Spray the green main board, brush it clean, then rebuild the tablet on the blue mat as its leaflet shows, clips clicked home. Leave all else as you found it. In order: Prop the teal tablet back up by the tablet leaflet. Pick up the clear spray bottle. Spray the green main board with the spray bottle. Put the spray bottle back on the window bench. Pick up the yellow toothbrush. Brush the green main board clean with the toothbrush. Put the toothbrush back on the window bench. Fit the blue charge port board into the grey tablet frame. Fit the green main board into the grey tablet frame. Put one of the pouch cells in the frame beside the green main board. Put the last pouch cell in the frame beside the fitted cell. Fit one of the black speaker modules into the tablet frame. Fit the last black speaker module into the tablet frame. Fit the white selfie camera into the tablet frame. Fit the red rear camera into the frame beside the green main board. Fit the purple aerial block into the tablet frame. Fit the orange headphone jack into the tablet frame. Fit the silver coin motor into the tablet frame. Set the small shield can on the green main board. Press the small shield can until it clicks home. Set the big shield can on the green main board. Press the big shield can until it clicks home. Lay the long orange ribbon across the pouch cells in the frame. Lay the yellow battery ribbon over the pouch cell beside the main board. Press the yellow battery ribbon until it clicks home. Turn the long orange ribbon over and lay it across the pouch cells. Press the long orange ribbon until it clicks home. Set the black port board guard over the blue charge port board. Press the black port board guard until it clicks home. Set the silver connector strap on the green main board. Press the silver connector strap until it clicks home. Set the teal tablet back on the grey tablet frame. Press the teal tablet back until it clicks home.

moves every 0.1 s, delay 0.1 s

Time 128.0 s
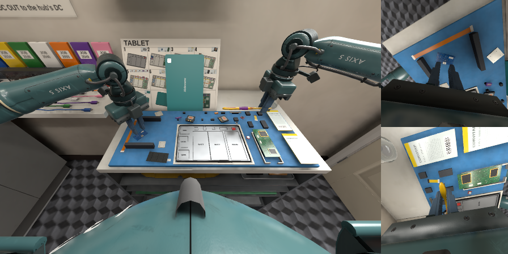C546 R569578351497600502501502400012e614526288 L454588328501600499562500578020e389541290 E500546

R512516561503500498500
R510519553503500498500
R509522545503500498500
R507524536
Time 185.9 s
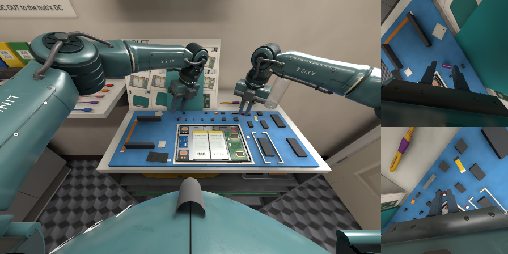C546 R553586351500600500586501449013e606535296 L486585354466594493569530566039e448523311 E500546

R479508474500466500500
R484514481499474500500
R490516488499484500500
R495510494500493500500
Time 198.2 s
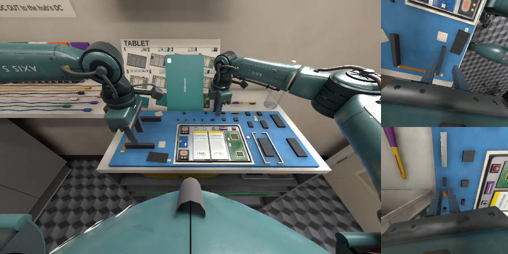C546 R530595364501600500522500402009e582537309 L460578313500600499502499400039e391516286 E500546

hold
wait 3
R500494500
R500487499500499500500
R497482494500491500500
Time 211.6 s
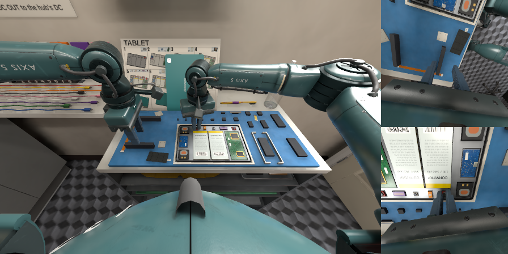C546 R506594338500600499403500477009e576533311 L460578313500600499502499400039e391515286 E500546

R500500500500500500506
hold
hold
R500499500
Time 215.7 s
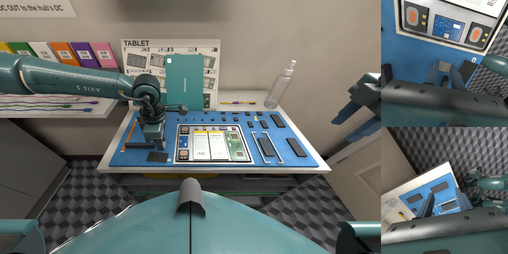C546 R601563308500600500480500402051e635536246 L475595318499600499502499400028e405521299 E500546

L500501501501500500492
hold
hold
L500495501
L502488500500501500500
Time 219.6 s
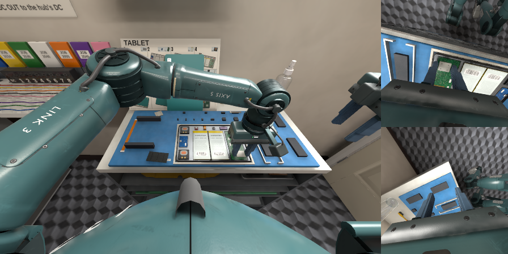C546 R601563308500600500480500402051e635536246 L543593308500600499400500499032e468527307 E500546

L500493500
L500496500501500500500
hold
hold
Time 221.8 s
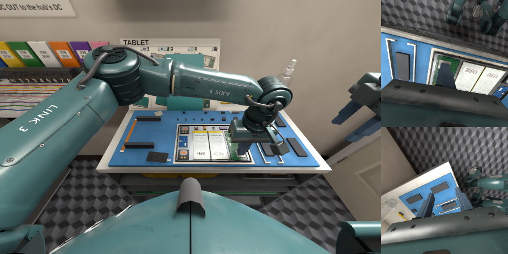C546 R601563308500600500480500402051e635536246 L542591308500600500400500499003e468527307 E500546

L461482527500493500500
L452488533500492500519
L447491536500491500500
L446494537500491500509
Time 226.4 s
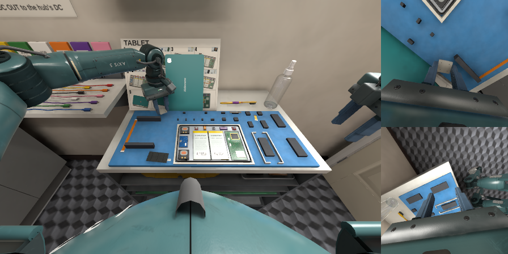C546 R601563308500600500480500402051e635536246 L472589358499600500417499444031e417528307 E500546

L552494478500479500500
L554495477500478499500
L554497476500479499500
L554498476500479500500
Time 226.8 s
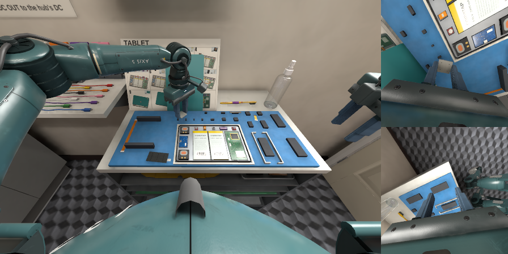C546 R601563308500600500480500402051e635536246 L494586348499600500438499422031e429524309 E500546

L553499477500478500500
L553501477500478499500
L553502477500478499500
L554504477500478500500
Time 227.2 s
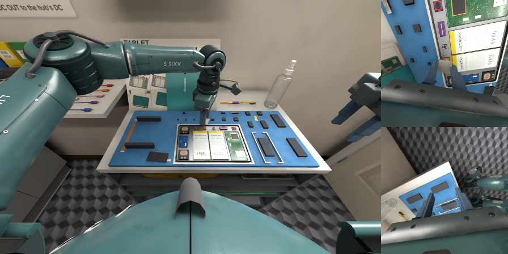C546 R601563308500600500480500402051e635536246 L520586337499600499469499405031e451523310 E500546

L553506477500479500500
L550509478500480499500
L537511484501485499500
L523511490501490499500
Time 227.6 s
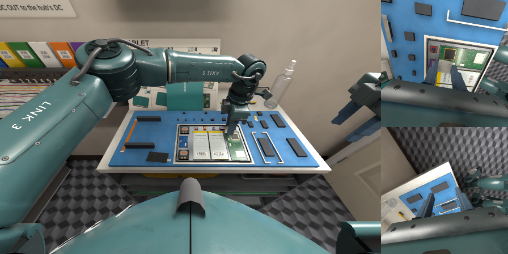C546 R601563308500600500480500402051e635536246 L539589329499600499494499400031e466525308 E500546

L511507495500495500500
hold
hold
L500500500
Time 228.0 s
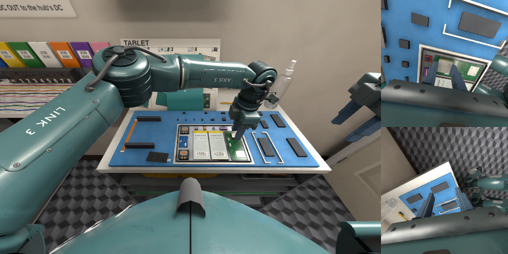C546 R601563308500600500480500402051e635536246 L543591327499600500501500400031e472527306 E500546

hold
L500502501500500499500
L499505501
L499505501
L499504500
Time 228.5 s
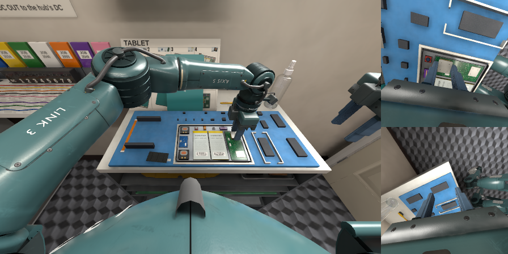C546 R601563308500600500480500402051e635536246 L543593327500600500501500400031e471527306 E500546

L499504500
L499504500
L500503501
hold
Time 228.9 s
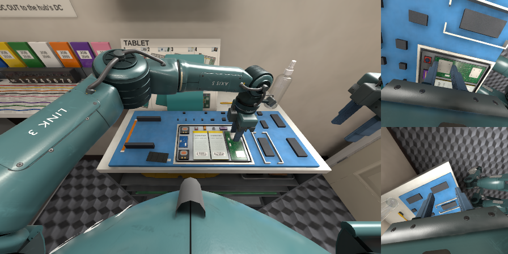C546 R601563308500600500480500402051e635536246 L543594328500600500501500400031e471528307 E500546

L500501500
hold
L500501500500501500510
L500501500500500500505
L500501500500500500500
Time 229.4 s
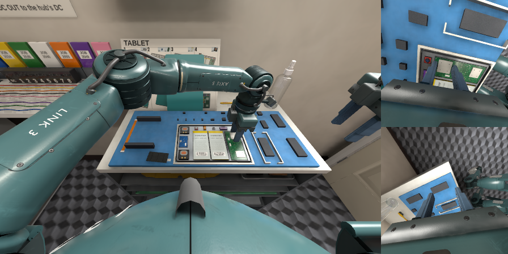C546 R601563308500600500480500402051e635536246 L543594328500600500500500400039e471528307 E500546

hold
L500500500
L500496500
L500492500
L501492499
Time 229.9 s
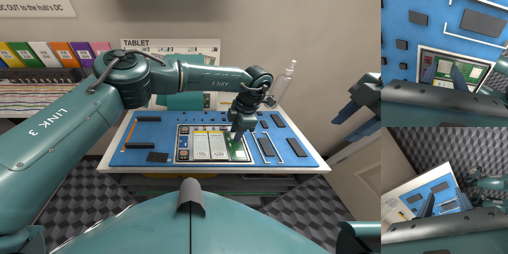C546 R601563308500600500480500402051e635536246 L543594328500600500500500400036e471528307 E500546

hold
hold
L500499500500500500464
hold
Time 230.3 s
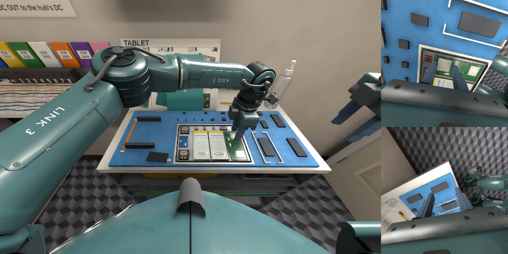C546 R601563308500600500480500402051e635536246 L543592327500600500500500400036e471527306 E500546

hold
hold
hold
hold
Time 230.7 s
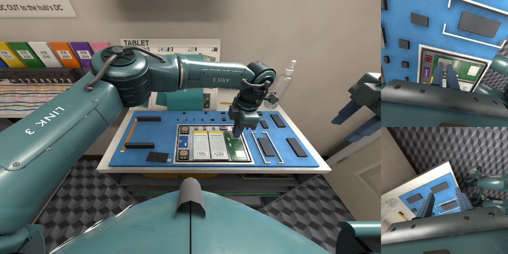C546 R601563308500600500480500402051e635536246 L543591327500600500500500400001e471527306 E500546

L500501500
L500505500
L500510500
L500512500
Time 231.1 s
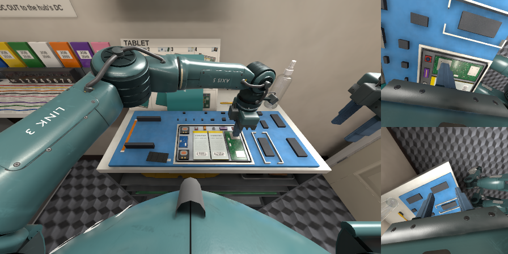C546 R601563308500600500480500402051e635536246 L543592327500600500500500400000e471527306 E500546

L500511500
L500512500500500501500
hold
hold
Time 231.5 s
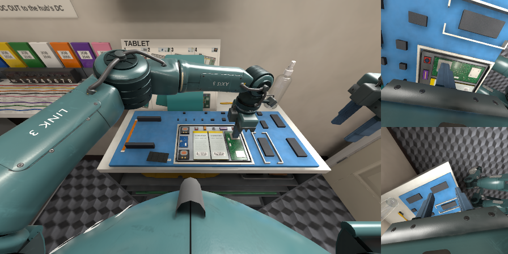C545 R601563308500600500480500402051e636536246 L543594328500600500500500400000e472528307 E500546

hold
R496496510 L500501500
R490492520 L498490500500499500510
R480495536 L486482500500494500506
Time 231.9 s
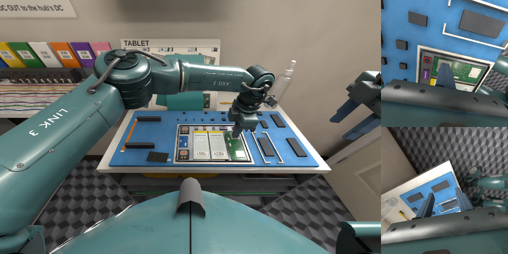C546 R599561312500600500480500402051e634534251 L543592327499600500501500400000e471527306 E500546

R472502548e485486549 L472479500500488500509e471478505
R468512555e480488552 L457485500500481500500
R468517556e476493551 L446489499500476500510
R468524555e472498550 L439491498499473500500
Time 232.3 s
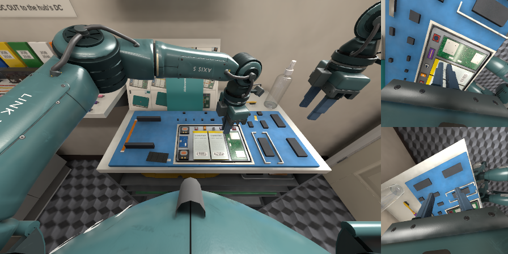C546 R588564330500600499480500402051e629531267 L529586327499600501521501402012e460520308 E500546

R470528554 L438493499499472500504
R473536548 L439495499499472500500
R477541541 L439497499499473500503
R485539527 L438498499499473501500
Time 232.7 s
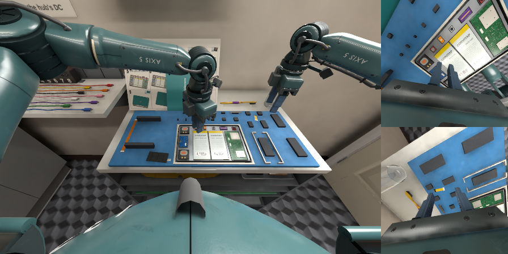C546 R575577351501600499479499402051e617531286 L503583326500600500558500419019e435514308 E500546

R493530514 L439499499500472501500
R498517505 L439499499500472501500
L438501499499473500500e450497474
L439502499499473500500
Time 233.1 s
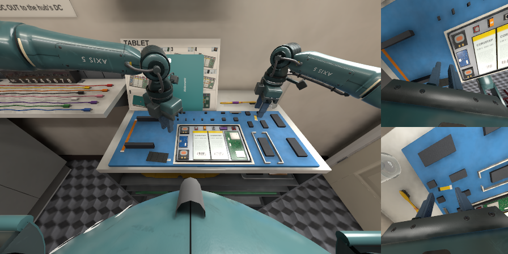C546 R572588357501600500479500402051e611536292 L477583326500600500586500448019e412512300 E500546

L440503499500473501503
L440506499500473501500
L445508499500476500500
L458510500499482500500
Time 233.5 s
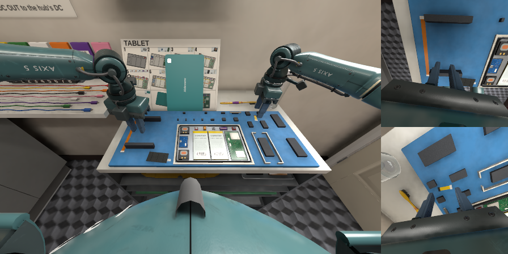C546 R572588357501600500479500402051e612536292 L449585325500600500599500489022e388516283 E500546

L473510500499488501500
L488507500500494501500
hold
hold
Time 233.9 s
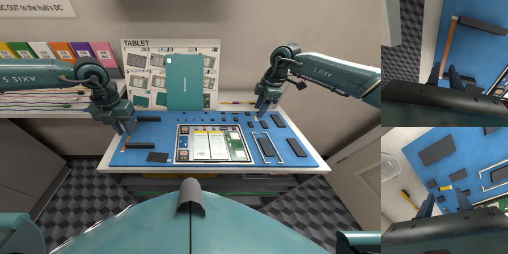C546 R572588357501600500479500402051e612536292 L442588325500600499600500501022e384518280 E500546

hold
L499510501
L499520502e503503505
L499520502
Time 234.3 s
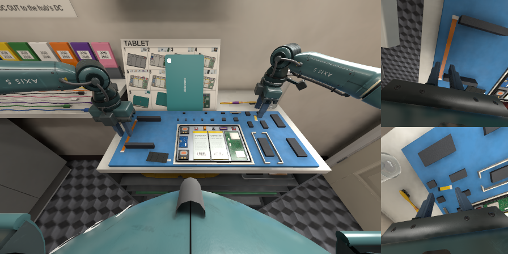C546 R572588357501600500479500402051e611536292 L442591325500600499600500500022e384519280 E500546

L500512501
L500506500
hold
L500501500500500501478
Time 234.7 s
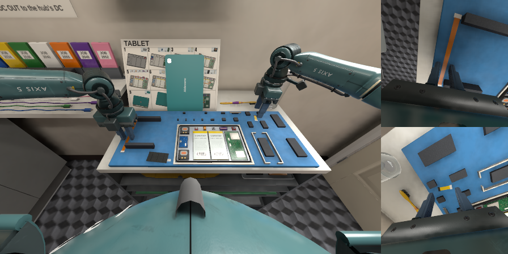C546 R572588357501600500479500402051e611536292 L442596326500600499600500500022e385520281 E500546

hold
hold
R500500500
hold
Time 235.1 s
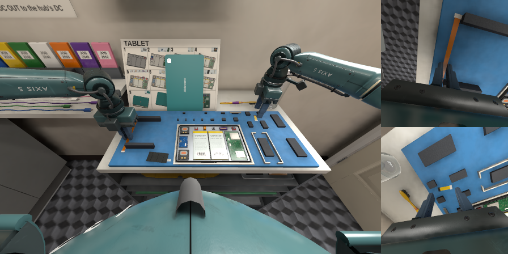C546 R572588357501600500479500402051e611536292 L442595326499600499600501500009e385520282 E500546

hold
L499489500
L502477500499502500500
L515474498500509499500
L529480496500518500500
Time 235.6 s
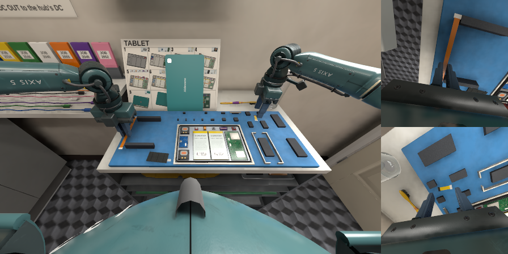C546 R572588357501600500479500402051e612536292 L444588326499600499600501497010e386517281 E500546

L545486494500529499500
L554491493500535500500
L553496493500535499500e536491527
R500500500 L533499496500522499500
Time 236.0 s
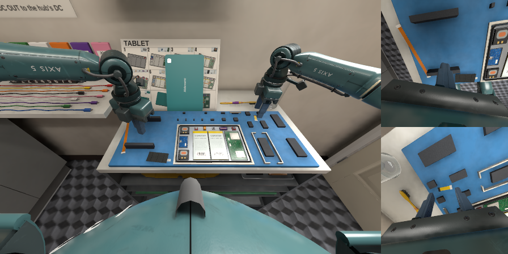C546 R572588357501600500479500402051e612536292 L461584323498600499591501459000e394514289 E500546

hold
hold
L493493500500495500510
L485486501500488500517
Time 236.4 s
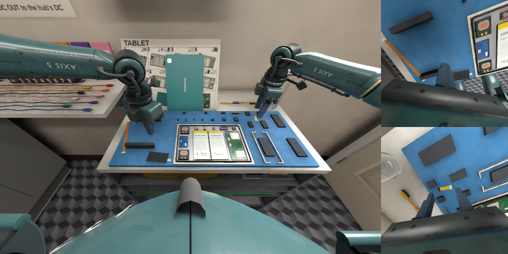C546 R572588357501600500479500402051e612536292 L466584323499600499585500448000e400512293 E500546

L471487502500476500500
L458494503500465500511
L451504503500460500500
L453513503500461500500e473511475
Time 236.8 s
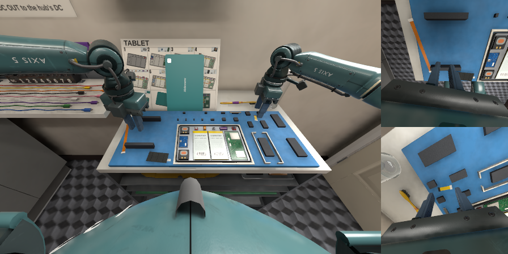C546 R572588357501600500479500402051e612536292 L453580324499600499599501485021e392512285 E500546

L466520503500471500500e483510484
L481521502500484500500e491507492
L492514501500493500500e497505498
hold
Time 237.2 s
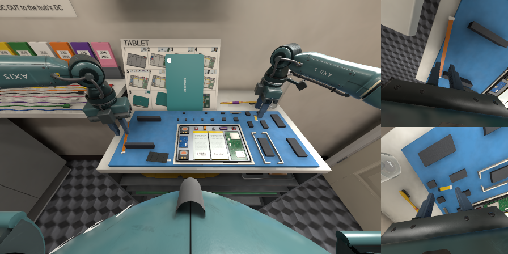C546 R572588357501600500479500402051e612536292 L440587324500600499598500521021e384516278 E500546

L500500500
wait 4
L499499501
hold
hold
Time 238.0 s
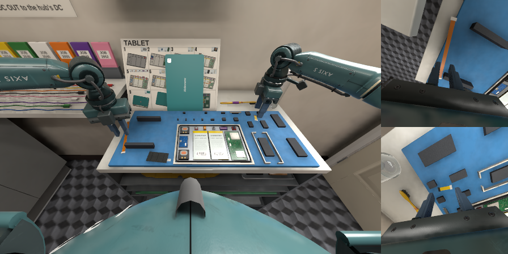C546 R572588357501600500479500402051e612536292 L440588324500600499598500522021e383517278 E500546

hold
L499505499
L498509499499499501500
L498513500
L500515500
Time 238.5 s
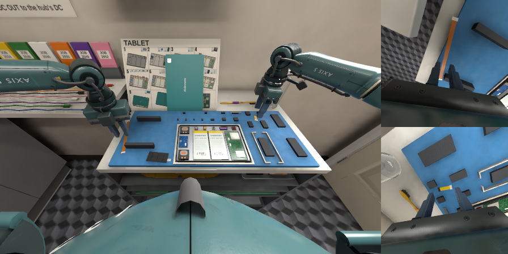C546 R572588357501600500479500402051e612536292 L439589324499600499597501522021e383517278 E500546

L500514500
L500510500
L500506500
hold
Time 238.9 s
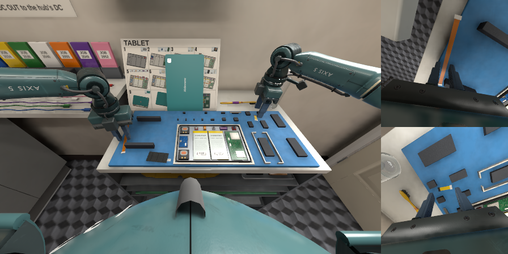C546 R572588357501600500479500402051e612536292 L439595324499600498597501523021e384519279 E500546

L500501500500500500479
hold
L500501500500500500500
L499501500
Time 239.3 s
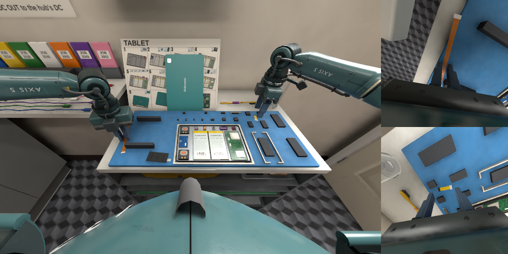C546 R572588357501600500479500402051e611536292 L439595324499600499597501523009e384519279 E500546

hold
hold
hold
hold
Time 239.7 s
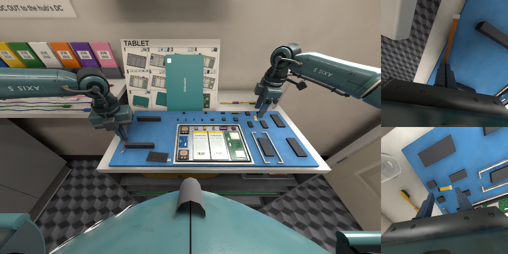C546 R572588357501600500479500402051e611536292 L440594325499600499597501522002e383519279 E500546

L499503500499500500520
L499500500500500500524
L499498500
L500494500
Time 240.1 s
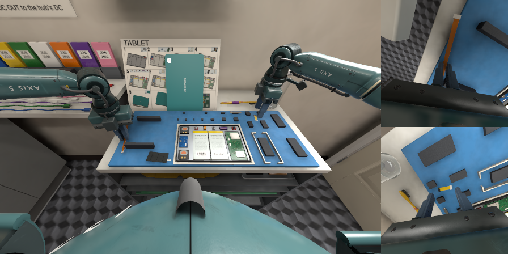C546 R572588357501600500479500402051e612536292 L439594324499600499597501522012e384519279 E500546

L500489500
L500486500
L500484500
L500485500
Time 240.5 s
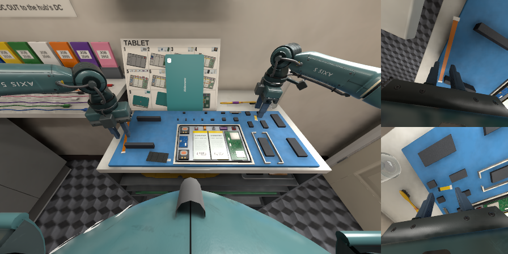C546 R572588357501600500479500402051e612536292 L439590324499600499597501522026e383518278 E500546

L500490500
hold
hold
hold
